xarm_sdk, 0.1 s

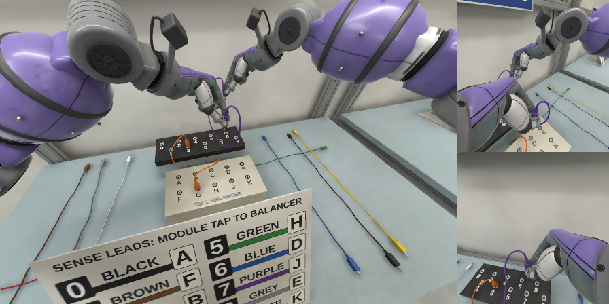R 609 3 305, -11 53 -84, 98 19 -1, 1, tips 15 36 124, 16 58 125, 7 45 63, -10 43 56. L 447 8 309, -12 -52 -84, -98 20 2, 2, tips 15 -33 124, 16 -56 125, 7 -45 62, -10 -43 55. Base. Head 0 46. Camera 148 0 510, 70 0 -72, 0 -100 0
right.set_servo_cartesian([608.8, 3.1, 305.2, -179.3, -32.7, 100.3])
right.set_gripper_position(7)
right.move_thumb(15.5, 35.9, 124.1)
right.move_index(15.7, 58.5, 125.5)
right.move_middle(6.8, 45.0, 62.7)
right.move_ring(-9.9, 42.8, 55.8)
left.set_servo_cartesian([447.4, 8.3, 309.3, 178.9, -32.5, -100.9])
left.set_gripper_position(19)
left.move_thumb(15.4, -33.3, 123.6)
left.move_index(16.1, -55.9, 125.3)
left.move_middle(6.5, -45.1, 62.5)
left.move_ring(-9.9, -42.9, 55.5)
base.move(0.0, 0.0, 0.0)
head.move(0.0, 45.8)

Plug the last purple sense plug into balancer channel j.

right.set_servo_cartesian([613.3, 16.0, 254.4, -179.9, -37.6, 103.6])
right.set_gripper_position(0)
right.move_thumb(16.9, 49.6, 119.3)
right.move_index(18.0, 44.8, 120.1)
right.move_ring(-9.8, 42.4, 56.1)
left.set_servo_cartesian([430.2, -2.3, 259.7, 179.6, -37.6, -103.5])
left.set_gripper_position(0)
left.move_thumb(16.2, -47.2, 119.6)
left.move_index(18.4, -42.8, 120.2)
left.move_middle(6.5, -45.1, 62.4)
left.move_ring(-9.9, -42.1, 56.2)
